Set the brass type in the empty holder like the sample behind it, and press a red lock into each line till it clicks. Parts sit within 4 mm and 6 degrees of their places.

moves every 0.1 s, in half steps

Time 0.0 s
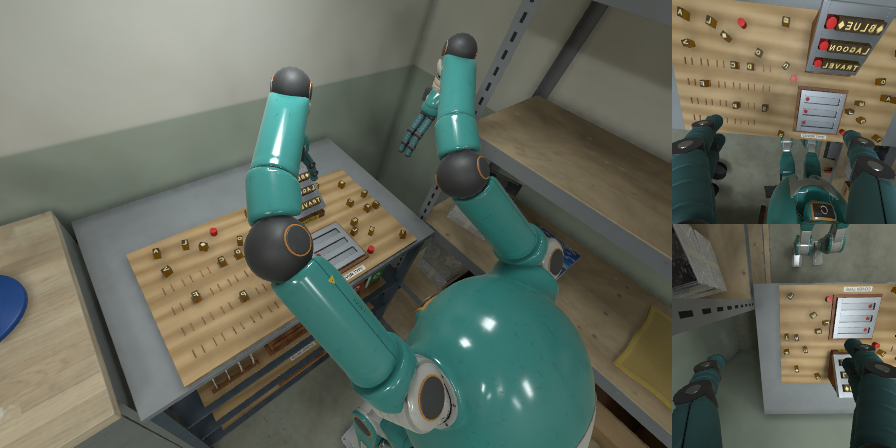C549 R575619434500600500424500435126t500425646i512574647m488574647e572591367 L489627385500600500576500565126t500575645i512426647m488426647e492590314

hold
R501492498e494506505 L501492498e494502501
R502476497502500501500e488506511 L504474498502500501500e489502505
R502458497e494486508 L502456497e491494506
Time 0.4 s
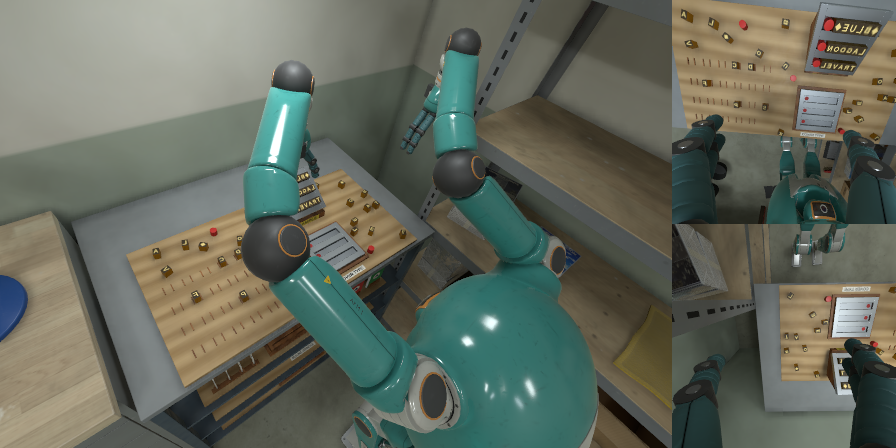C549 R575615433499600501424500435126t500425646i512574647m488574647e571591368 L489623384500600501576500564126t500575645i512426647m488426647e491590314

R503444495502500501500e508462503 L502444497502500501500e499482509
R505446496e512456501 L504448498e504476508
R503456499e511458498 L503456499e508474506
R500458500e513456499 L500458500e511470505
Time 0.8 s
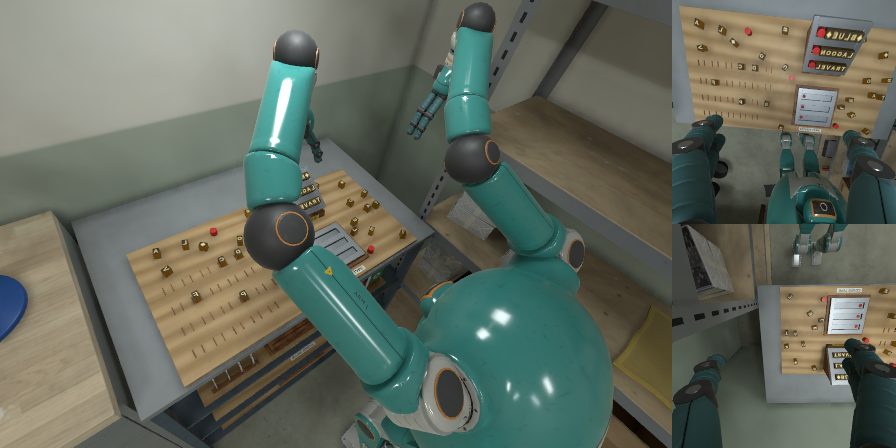C549 R576603433499600501424500435126t500425646i512574647m488574647e573582368 L490611384499600501576500564126t500575645i512426647m488426647e492585316

R499462502e516458499 L497462501e517470504
R497476505e513468502 L496478502e517480507
R494498508498500499500e511480502 L495500507497500498500e515492510
R493508507498500499500 L494512508e508502510
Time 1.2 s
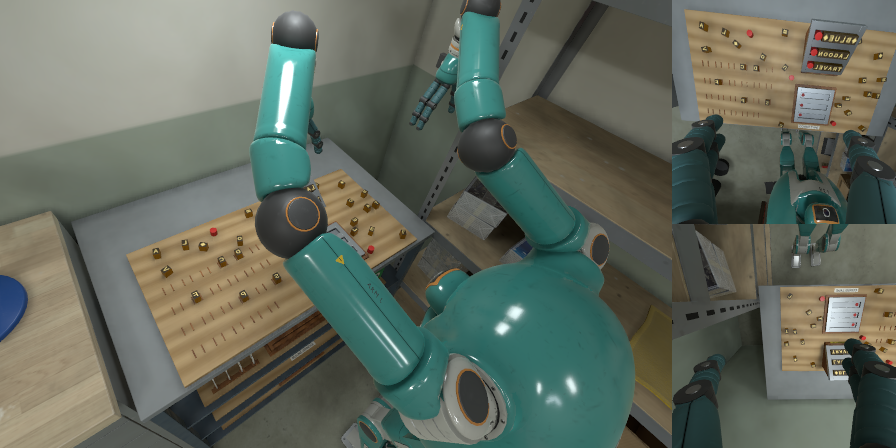C549 R576599434499600500424500435126t500425646i512574647m488574647e576574368 L489607384500600500576500564126t500575645i512426647m488426647e495580317

R494514505
R497500501500500500500
hold
hold
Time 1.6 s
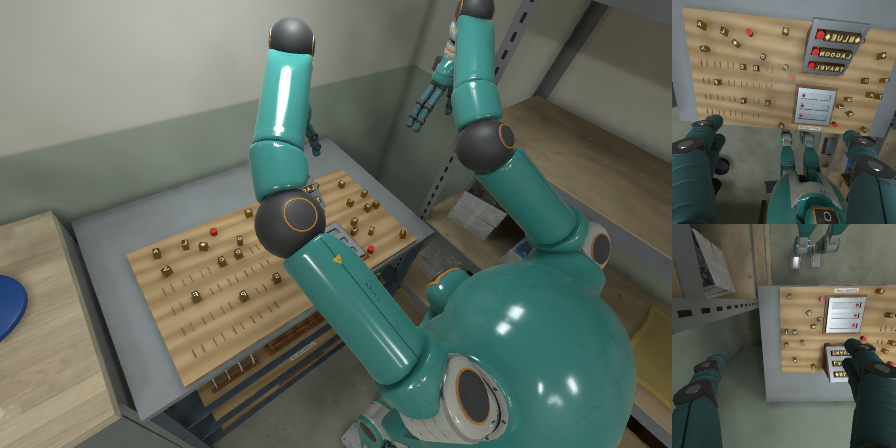C549 R575600434500600500424500435126t500425646i512574647m488574647e576575368 L489608385500600500576500564126t500575645i512426647m488426647e495582318

E500525
hold
hold
hold
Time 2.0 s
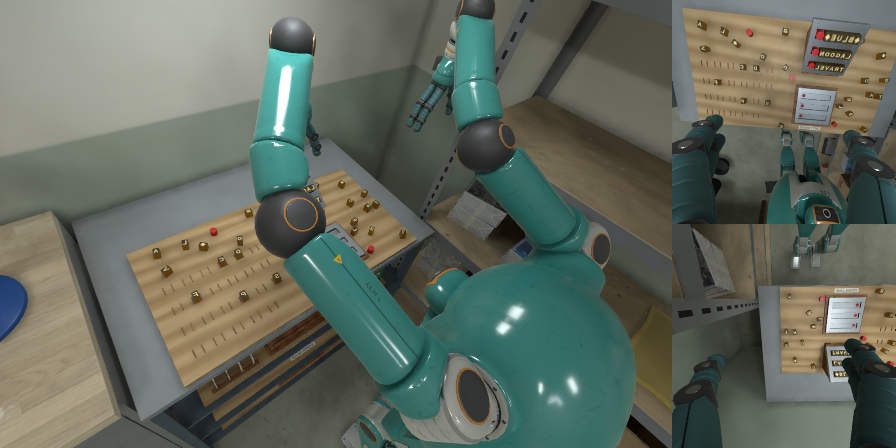C549 R575600434500600500424500435126t500425646i512574647m488574647e576575368 L489608385500600500576500564126t500575645i512426647m488426647e495581318

hold
hold
Rt500508500i500492500m500492500 L496518492500516500500t500492500i500509500m500509500e489500485
Rt500512500i500488500m500488500 L490540483500534500500t500488500i500512500m500512500e478498465
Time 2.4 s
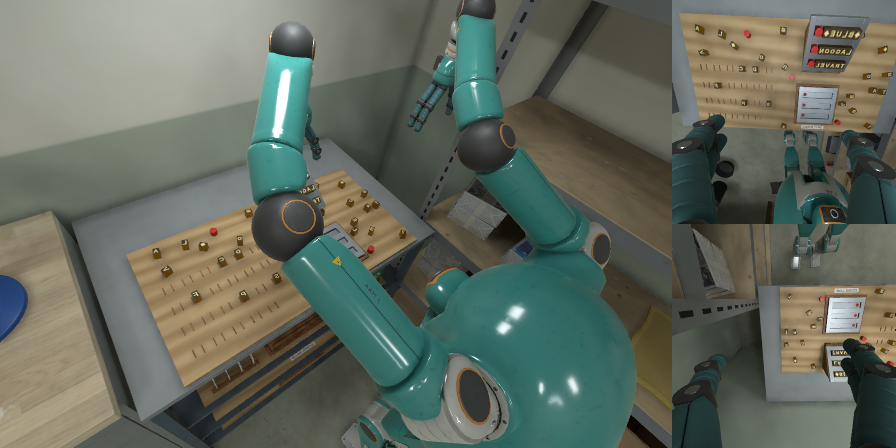C549 R575600434500600500424500435123t500429646i512569647m488569647e576575368 L488611384500600500582500558123t500571646i512431647m488431647e494581316

Rt500511500i500489500m500489500 L482562473500548500500t500489500i500511500m500511500e465510452
Rt500509499i500490499m500490499 L478576465500558500500t500491499i500511499m500511499e456528448
Rt500507500i500496500m500496500 L476584464501562498500t500493500i500504500m500504500
Rt500506500i500496500m500496500 L476584464501562498500t500494500i500504500m500504500
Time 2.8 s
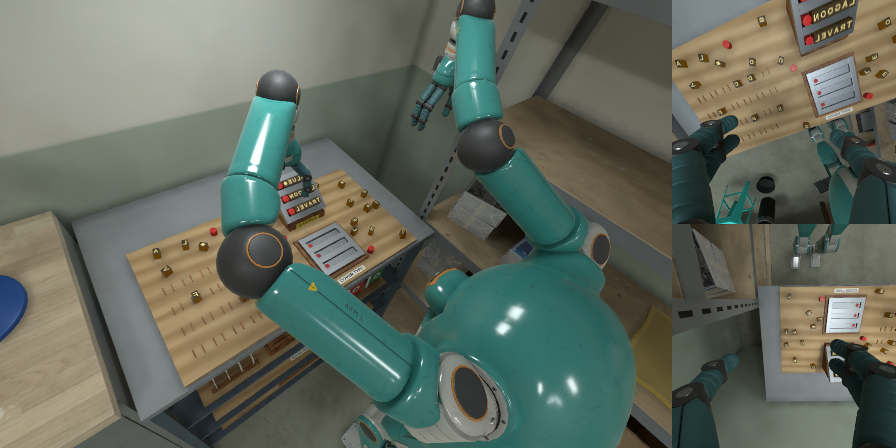C549 R575600434500600500424500435100t500441646i512558647m488558647e576575368 L483628376500600500598500517100t500559646i512442647m488442647e485587306

Rt500501500i500499500m500499500 L477586467500562500500t500502500
Rt500498500i500495500m500495500 L481588470500564500500t500501501i500505500m500505500
Rt500499500i500498500m500498500 L484590474500564500500t500499500i500503500m500503500
Ri500499500m500499500 L486588481500560500500i500499500m500499500
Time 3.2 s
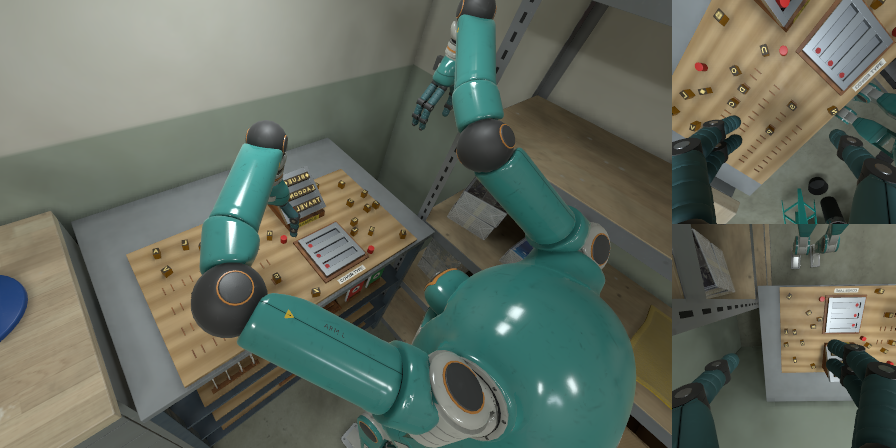C549 R575599434500600500424500435097t500441646i512555647m488555647e576575368 L479648370500600500595500469096t500559646i512445647m488445647e478597297

Rt500505500i500497500m500497500 L492568490500548500500t500495500i500502500m500502500
Rt500503500i500499500m500499500 L498544496500536500500t500498500i500501500m500501500
Ri500498500m500498500 L499522497500518500500i500502500m500502500e499504494
Rt500505500i500496500m500496500 L500508500500504500500t500495500i500505500m500505500
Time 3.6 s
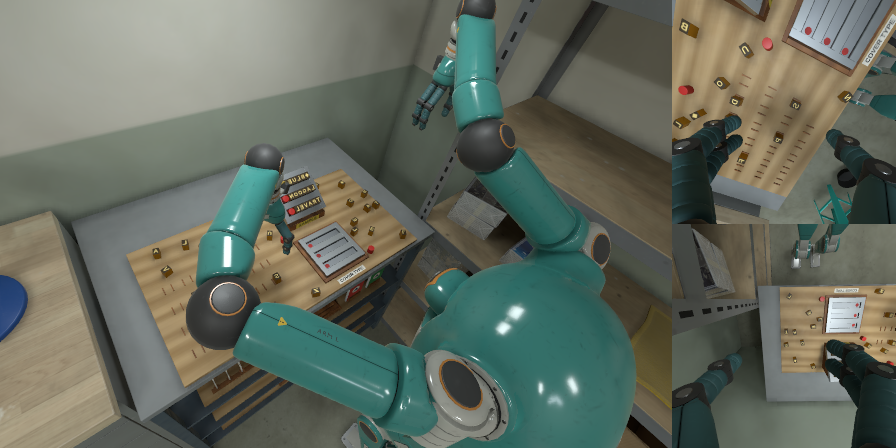C549 R575599434500600500424500435093t500444646i512554647m488554647e576575368 L478657369500600500586500449093t500556646i512446647m488446647e476602295

Rt500501500i500499500m500499500 L500498500t500500499i500499500m500499500
Ri500501500m500501500 L500502500500500500500i500499500m500499500
Rt500498500
Lt500501500 B501502501
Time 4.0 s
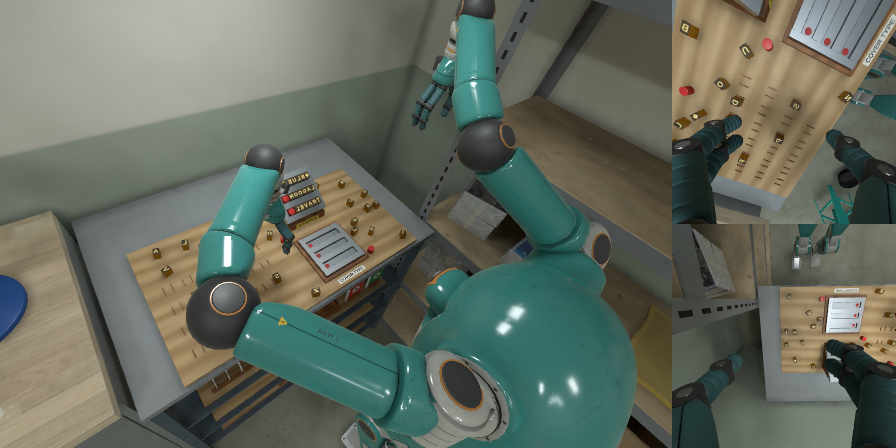C549 R575600434500600500424500435091t500445646i512554647m488554647e576575368 L478657369500600500586500449093t500556645i512446647m488446647e476602295

B503507504
B504512506
B506516509
L497500498 B508520511
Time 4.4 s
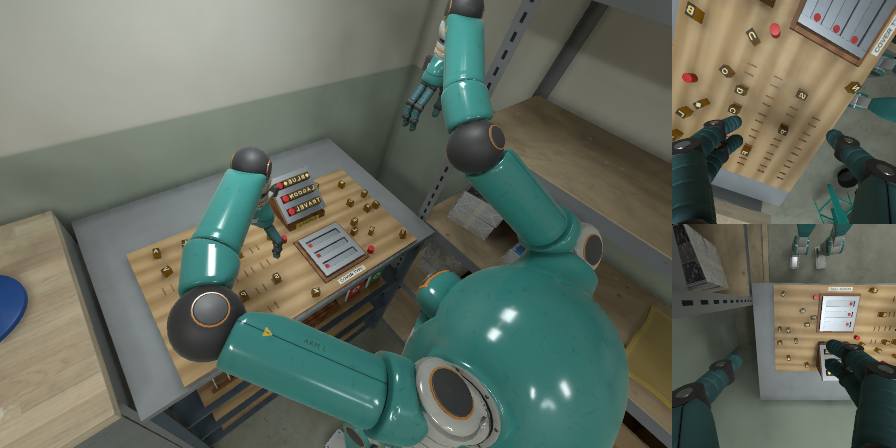C549 R566599431500600500426500433092t500445646i512554647m488554647e571575366 L471657364500600500587500451093t500556645i512446647m488446647e472602291

B510524513
B511528515
B511531517
B512533518
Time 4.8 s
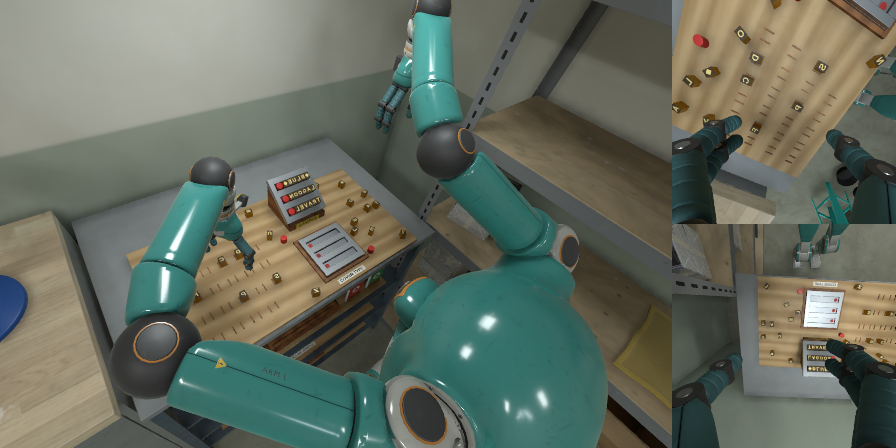C549 R547600424500600500429500430092t500445646i512554647m488554647e556575360 L456657353500600500590500455093t500556645i512446647m488446647e461602281

B513535519
B513536520
B514537520
B514537520
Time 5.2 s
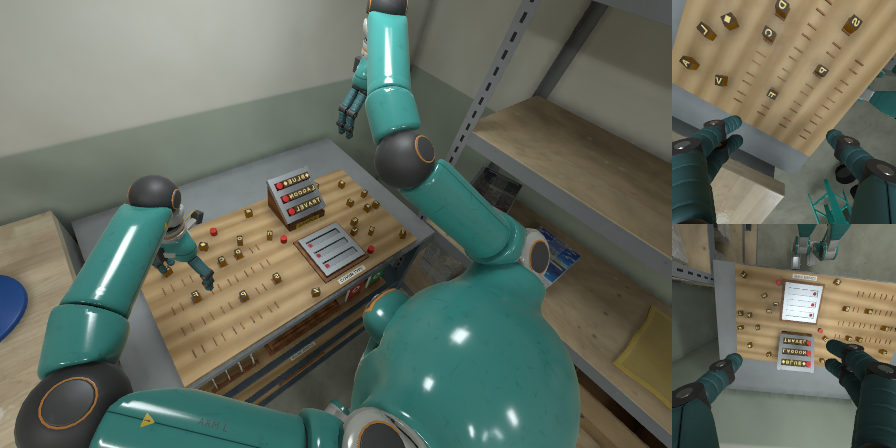C549 R524599415500600500433500426092t500445646i512554647m488554647e536575351 L437657338500600500592500461093t500556645i512446647m488446647e447602266

B514536520
B513535519
B512533518
B511530517
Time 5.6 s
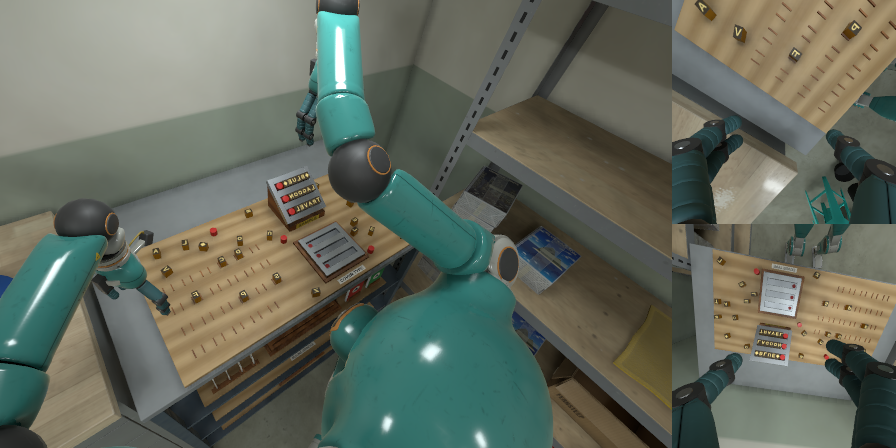C549 R502599404500600500438500422092t500445646i512554647m488554647e518575341 L420657322500600500594500467093t500556645i512446647m488446647e433602250

B511528515
B510525513
R501500501 B508521511
B506516509
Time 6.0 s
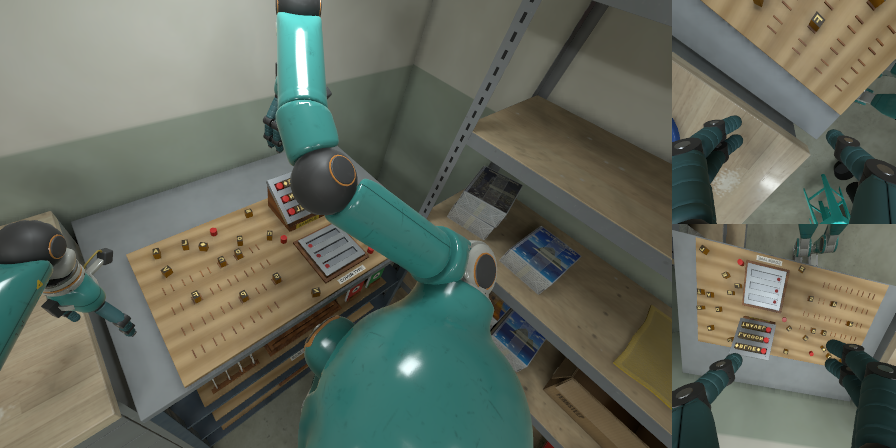C549 R488599396500600500441500419092t500445646i512554647m488554647e506575333 L409657311500600500595500470093t500556645i512446647m488446647e425602239

B504512507
B503507505
hold
hold
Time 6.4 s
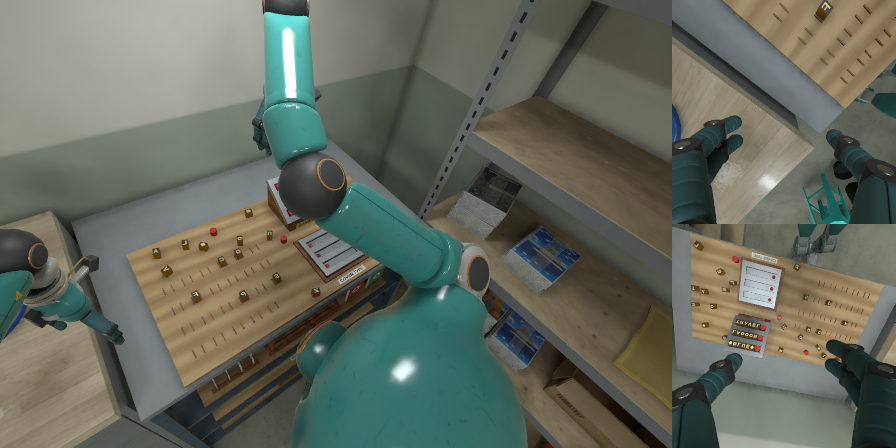C549 R484599394500600500442500419092t500445646i512554647m488554647e502575330 L406657308500600500596500471093t500556645i512446647m488446647e422602235

hold
hold
hold
hold
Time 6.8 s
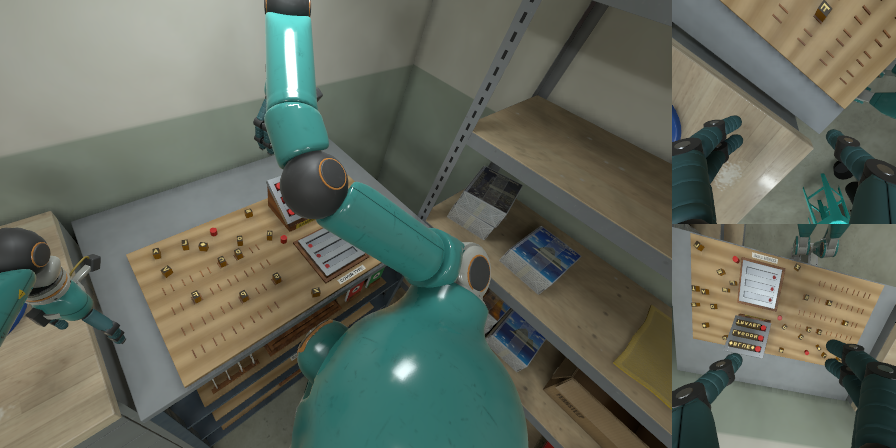C549 R485599394500600500442500419092t500445646i512554647m488554647e502575330 L406657308500600500596500471093t500556645i512446647m488446647e422602236

hold
hold
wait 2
E492506
E468521
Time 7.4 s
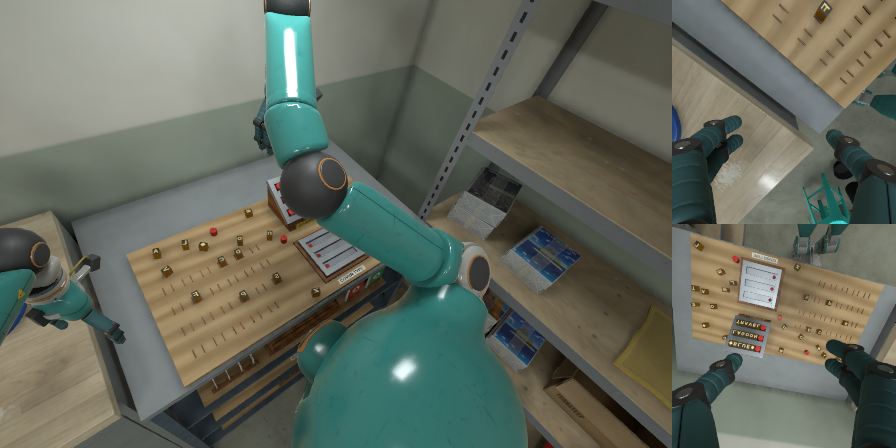C549 R485599394500600500442500419092t500445646i512554647m488554647e502575330 L406657308500600500596500471093t500556645i512446647m488446647e422602236

E435542
E404562
E387573
E387573
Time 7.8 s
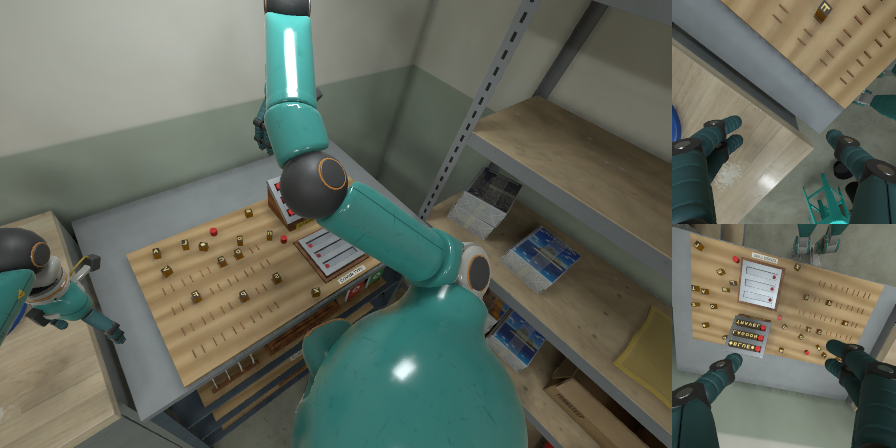C549 R485599394500600500442500419092t500445646i512554647m488554647e502575330 L406657308500600500596500471093t500556645i512446647m488446647e422602236

E407561
E440539
hold
hold
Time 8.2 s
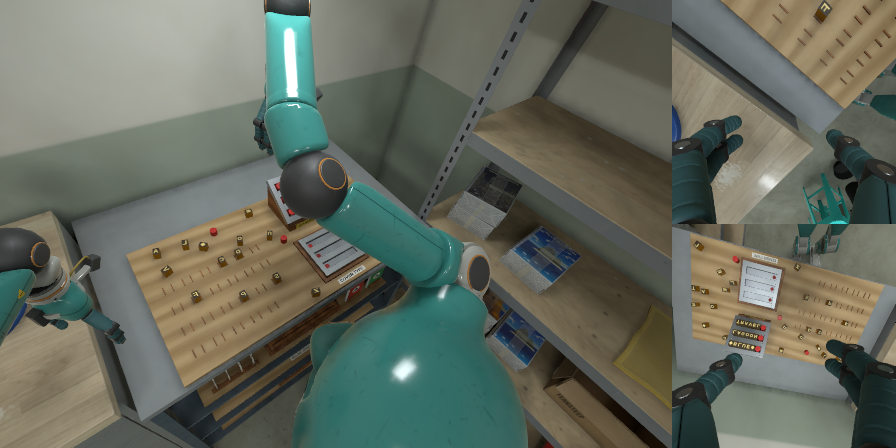C549 R485599394500600500442500419092t500445646i512554647m488554647e502575330 L406657308500600500596500471093t500556645i512446647m488446647e422602236

hold
hold
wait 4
R502502502500500498500
R503502507503500496500
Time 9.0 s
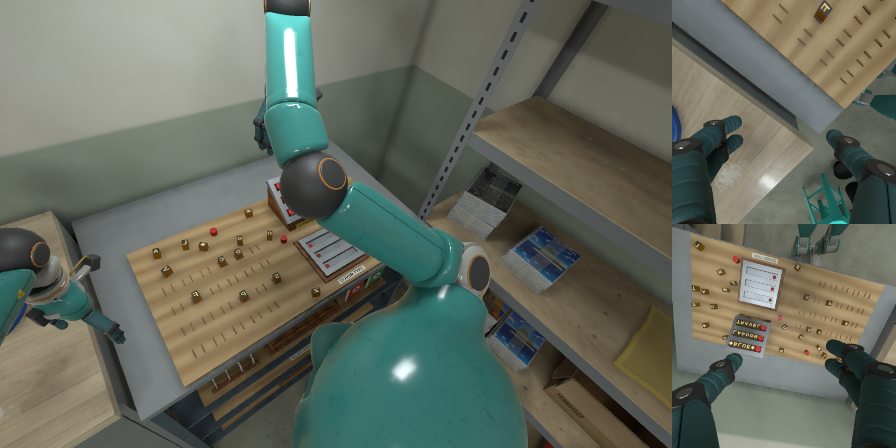C549 R485600394500600500442500419092t500445646i512554647m488554647e502575330 L406657308500600500596500471093t500556645i512446647m488446647e422602236

R505502509505500495500
R506504511505500495500e491516505
R508504513507500493500e489520504
R510506516508498489500e489520506
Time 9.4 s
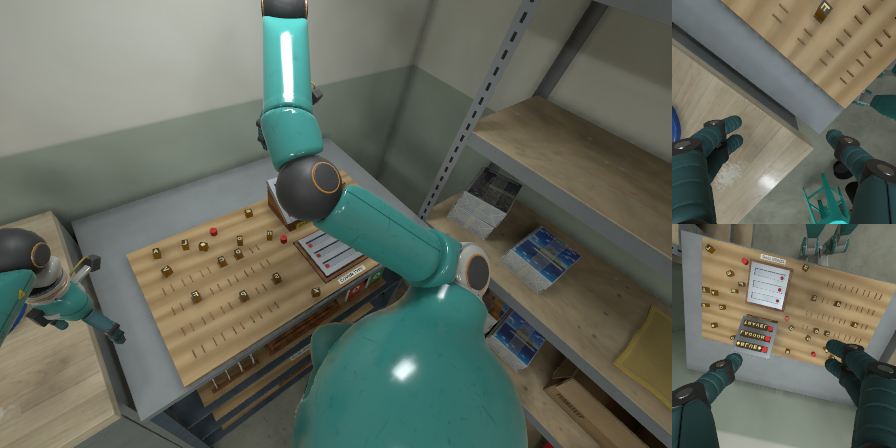C549 R486601397505600504442506419092t500445646i512554647m488554647e500578331 L406657308500600500596500471093t500556645i512446647m488446647e422602236

R512504516510498487500e489520504
R512510518510500485500e484528510
R514502518511500483500e486530510
R515506520511498481500e484536514
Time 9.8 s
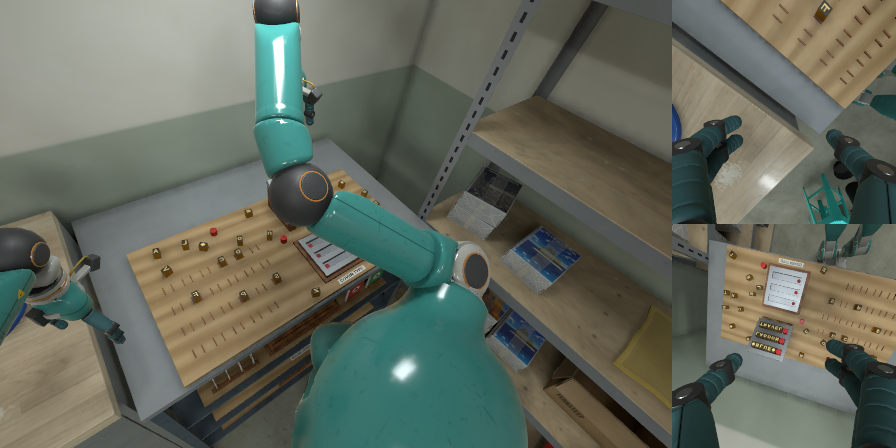C549 R489601401516598512444519419092t500445646i512554647m488554647e497583333 L406657308500600500596500471093t500556645i512446647m488446647e422601236

R515506520513496480500e485536508
R514506518514496476500e482544510
R512502516514496474500e484544510
R510504516514494472500e484548510
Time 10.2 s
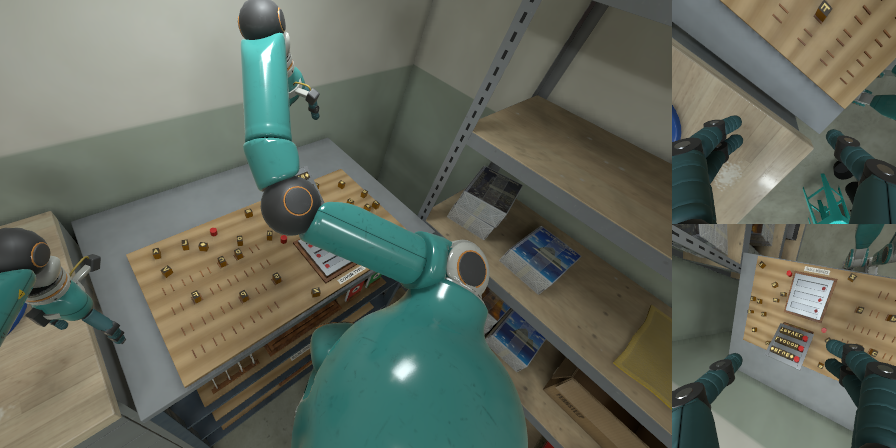C549 R493602405532592522451536420092t500445646i512554647m488554647e493592336 L406657308500600500596500471093t500556645i512446647m488446647e422602236

R510502514515494470500e487550508
R507504509513494468500e487558508
R503502507513492466500e487560508
R498504502513490464500e489564506
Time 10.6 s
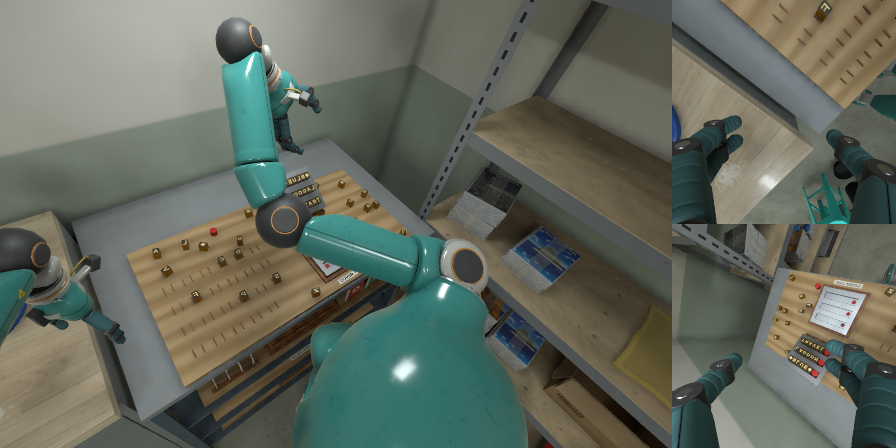C549 R495603408551579534467554423092t500445646i512554647m488554647e490604338 L406657308500600500596500471093t500556645i512446647m488446647e422602236

R494502497514490462500e492566503
R489502492514490458500e494568501
R482510487513490455500e496574501
R479508481511490455500e500572500
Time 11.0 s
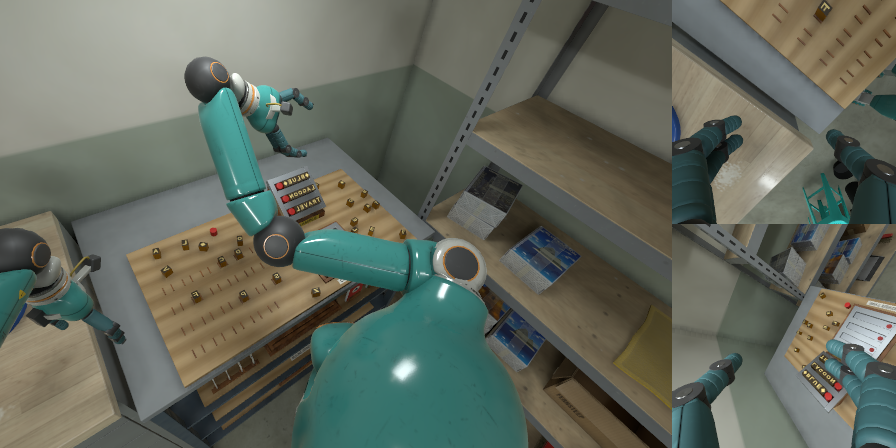C549 R493603406569555546493569428092t500445646i512554647m488554647e489620338 L406657308500600500596500471093t500556645i512446647m488446647e422602236

R471512476509488453500e505576497
R468516471509488451500e507578495
R472510472513490451500e510574497
R486490486519496452500e516570514
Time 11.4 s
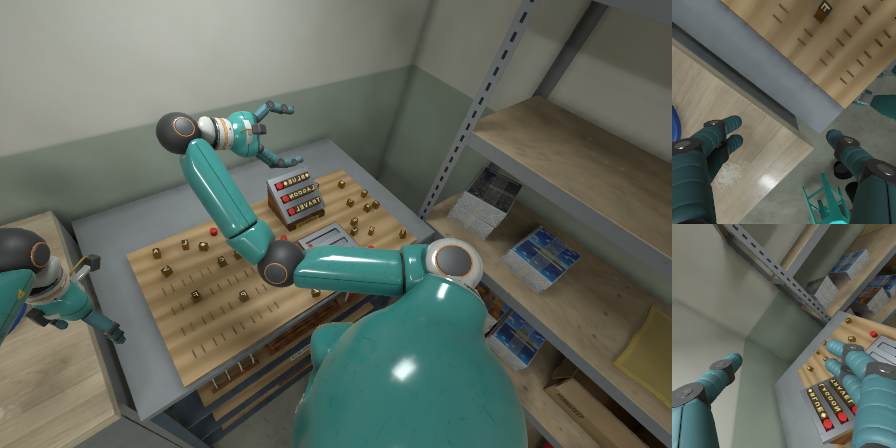C549 R487605400579523556525571435092t500445646i512554647m488554647e491636337 L406657308500600500596500471093t500556645i512446647m488446647e422602235

R515448510533504452500e520558545
R544402531547514452500e525548576
R561370527555522454500e532532596
R558366504558528452500e540528603
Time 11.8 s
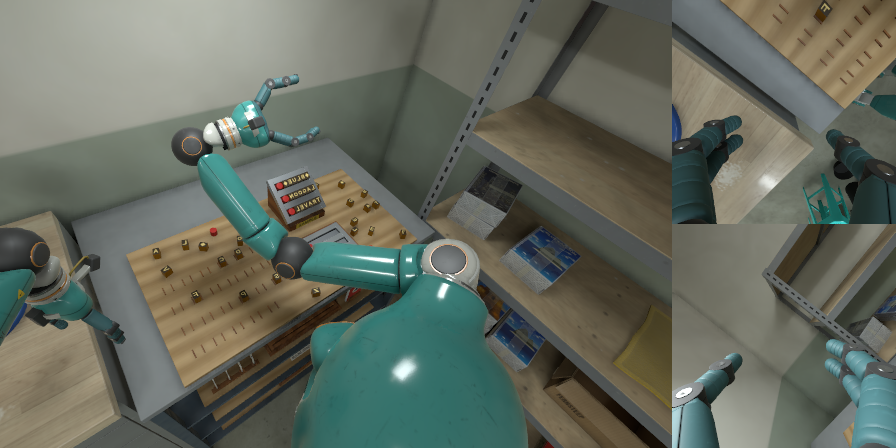C549 R495584404584476548547576455092t500445646i512554647m488554647e496647352 L406657308500600500596500471093t500556645i512446647m488446647e422602236

R542370476556530448500e548524602
R519388452553534443500e556526601
R496408431551538441500e564522598
R470434417550540437500e573520594
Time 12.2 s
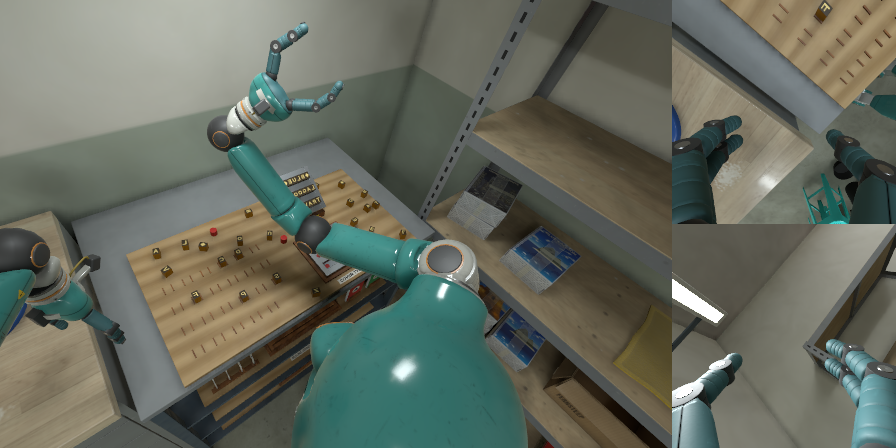C549 R499558394571430509568567470092t500445646i512554647m488554647e508652373 L406657308500600500596500471093t500556645i512446647m488446647e422602236

R449462410550544437500e582514589
R435496408551542441500e587506583
R439524408556532448500e588494578
R463546410563512455500e584478573
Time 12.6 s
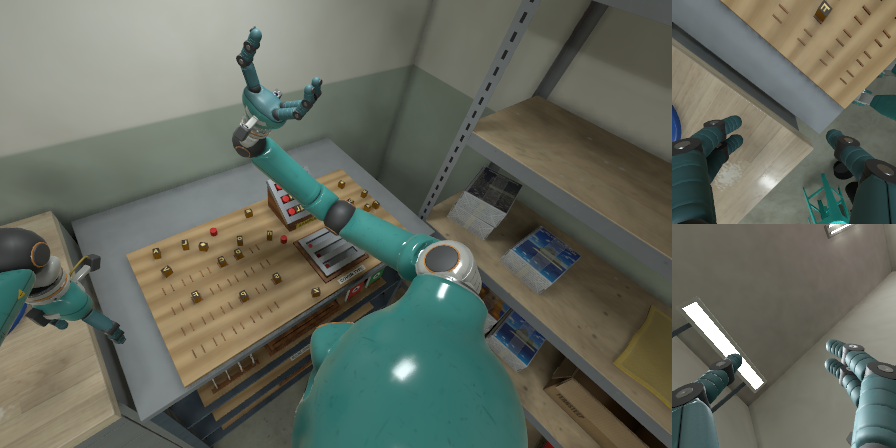C549 R485556372531413461585544470092t500445646i512554647m488554647e525653391 L406657308500600500596500471093t500556645i512446647m488446647e422602235

R492558414569488459500e581460566
R517568424571470460500e576446562
R533576438571462456500e573436553
R537588457568462447500e574436545
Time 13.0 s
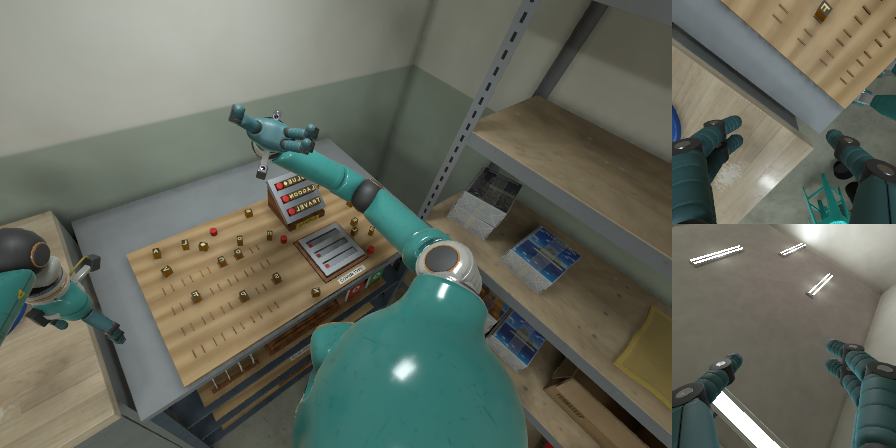C549 R487572354518437424597522505092t500445646i512554647m488554647e542644404 L406657308500600500596500471093t500556645i512446647m488446647e422602236

R543590472565464441500e575434537
R546594487562470436500e577438529
R552592502558474434500e577438523
R555594510557478427500e575436515
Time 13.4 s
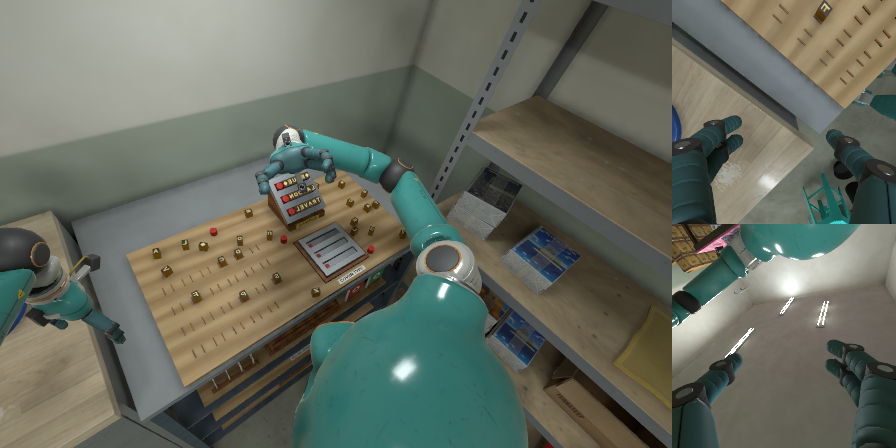C549 R497594350517470406591467526092t500445646i512554647m488554647e560630411 L406657308500600500596500471093t500556645i512446647m488446647e422602236

R553602510563484426500e562438507
R536604503570490435500e534444503
R510602499569496454500e502458500
R490588499567498471500
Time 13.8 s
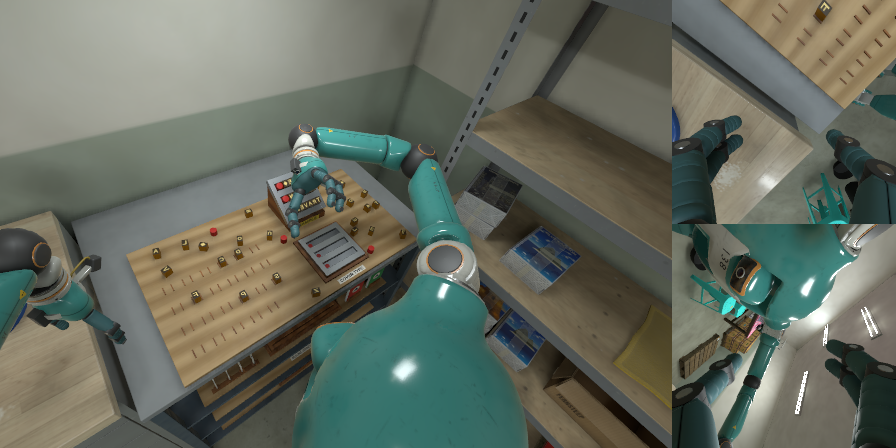C549 R504618351519511402561421503092t500445646i512554647m488554647e568619412 L406657308500600500596500471093t500556645i512446647m488446647e422602236

R479574503563500483500
R474568512561504487500
R473560520558506490500
R472552526555508494500
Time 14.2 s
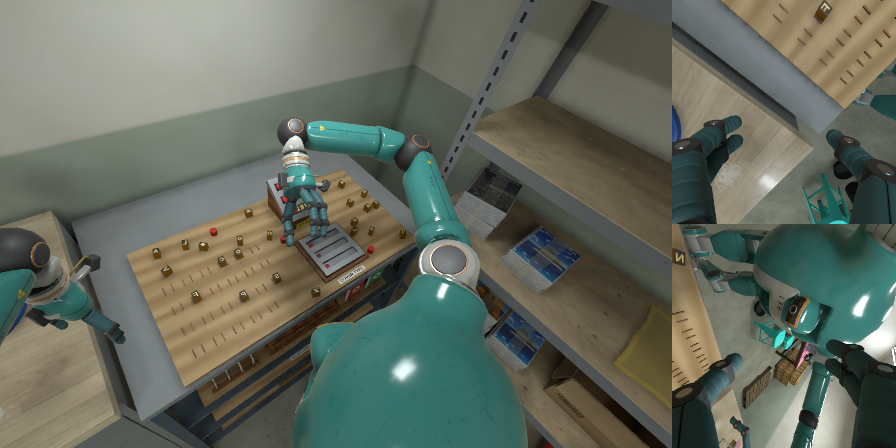C549 R499634354521552417552423464092t500445646i512554647m488554647e562613411 L406657308500600500596500471093t500556645i512446647m488446647e422602236

R469546532551510495500
R468538536549512497500
R470532538549512499500
R472524540546512501500
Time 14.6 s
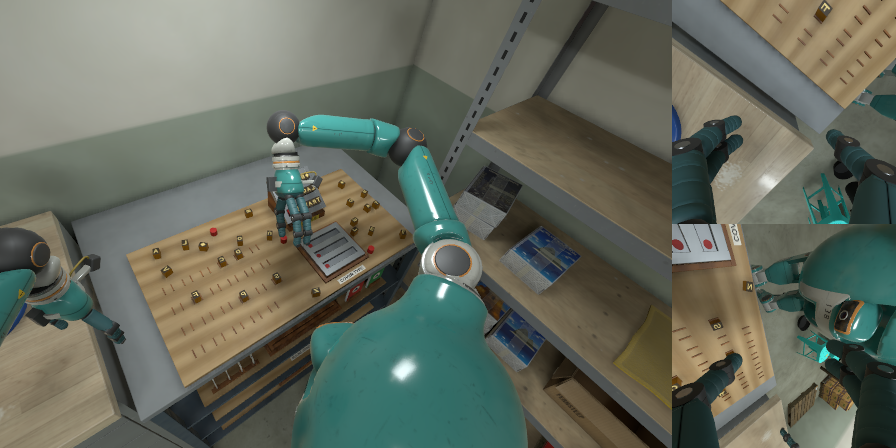C549 R492644362516579441546441433092t500445646i512554647m488554647e557607410 L406657308500600500596500471093t500556645i512446647m488446647e422602236

R472518542542512502500
R474512543538512504500
R474506541536512503500
R474500537534512505500e487472490
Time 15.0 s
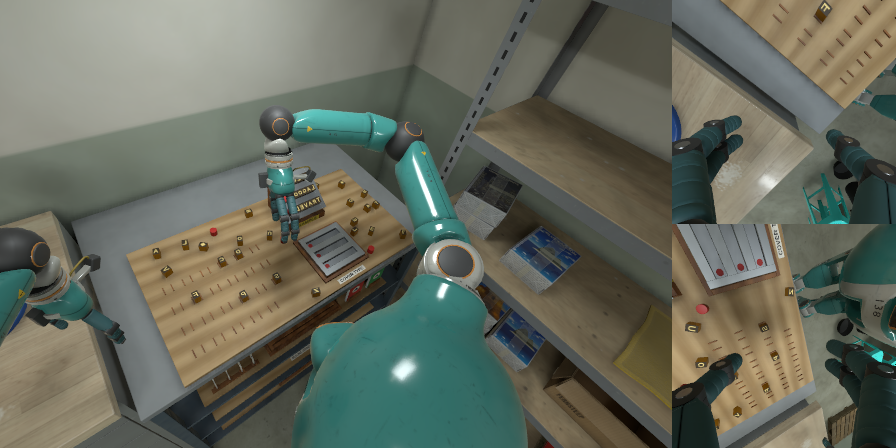C549 R486647372510594467540465415092t500445646i512554647m488554647e553603408 L406657308500600500596500471093t500556645i512446647m488446647e422602236

R477498535530512504500
R479496533527510506500
R482496530523508505500
R484492526520508505500
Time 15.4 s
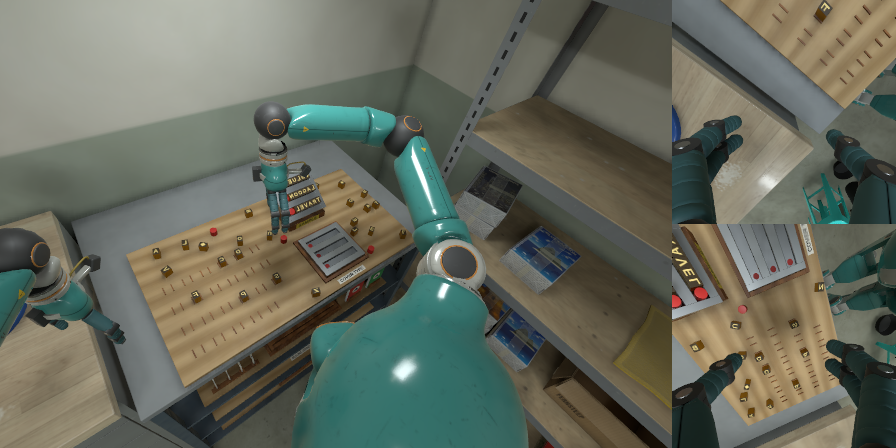C549 R481647380504599486534486407092t500445646i512554647m488554647e551599406 L406657308500600500596500471093t500556645i512446647m488446647e422602236

R487492522518508505500
R489494519516506504500
R490494515512504502500
R493496509508502501500
